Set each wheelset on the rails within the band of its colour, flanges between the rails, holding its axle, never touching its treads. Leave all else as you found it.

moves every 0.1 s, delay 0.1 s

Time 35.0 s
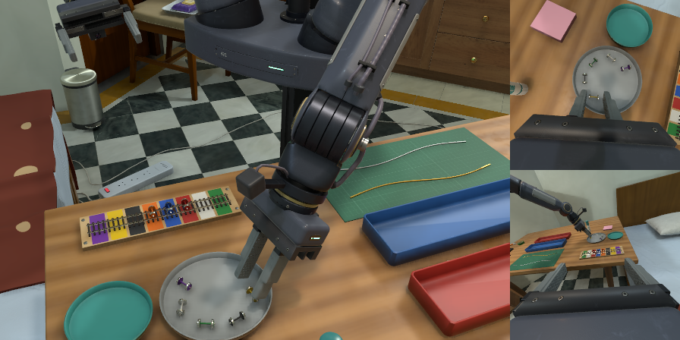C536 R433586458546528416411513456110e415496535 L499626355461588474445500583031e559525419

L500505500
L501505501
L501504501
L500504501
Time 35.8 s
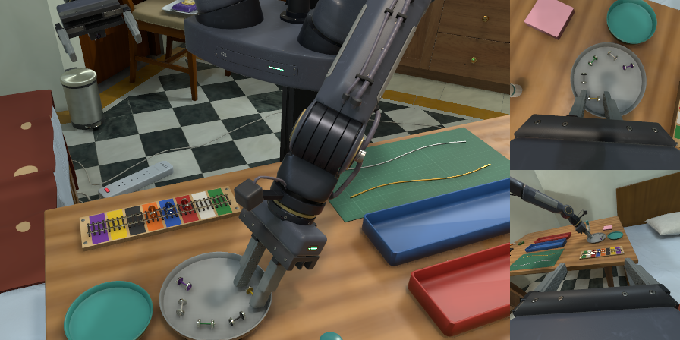C536 R433586458546528416411513456110e415496535 L499630355461588475445500584031e559527418

L500499501
hold
L500499501499500500497
L500499501499500500496
L500499501500500500500
L501499500500500500497
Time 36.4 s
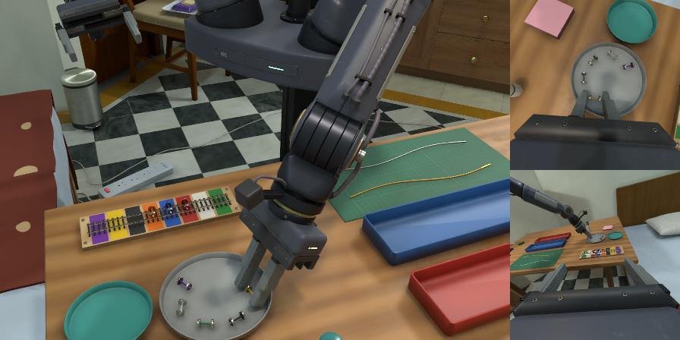C536 R433586458546528416411513456110e415496535 L499630355461588474445500584027e559527418

hold
hold
L500499501
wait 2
L500493501500500500497
L499486502
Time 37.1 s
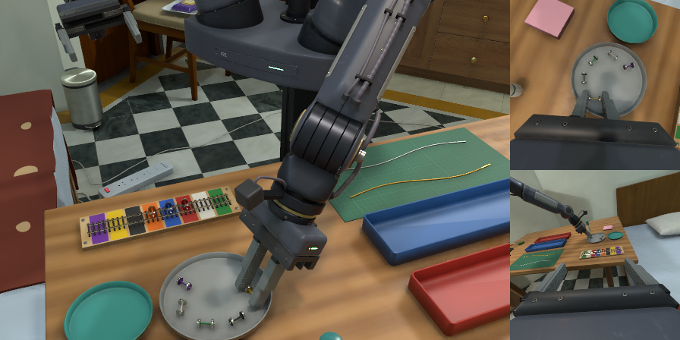C536 R433586458546528416411513456110e415496535 L499629355461588474445500584025e559527418

L494480505500501500500
L488480510500502500500
L477480515500503500500
L469484521500503500500
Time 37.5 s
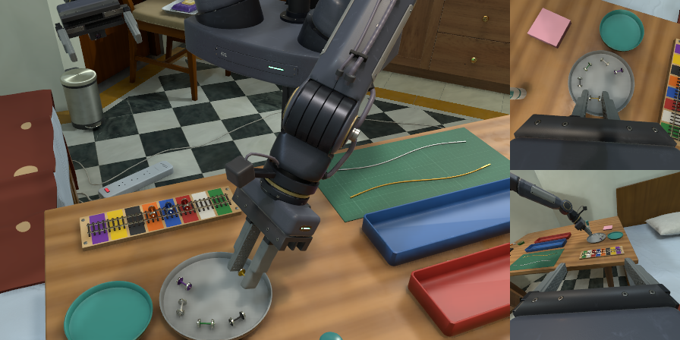C536 R433586458546528416411513456110e415496535 L494621358460588475447500585025e557521421

L462490525500504500500
L459496528500505500500
L456499530500506500500
L457500530500505500500
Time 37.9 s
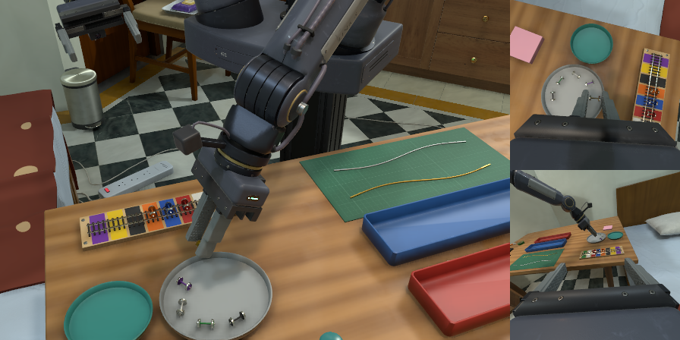C536 R433586458546528416411513456110e415496535 L477619369459588478453500588024e546517423

L456500529500505500500
L457500528500505500500
L457502529500505500500
L459505528500505500500
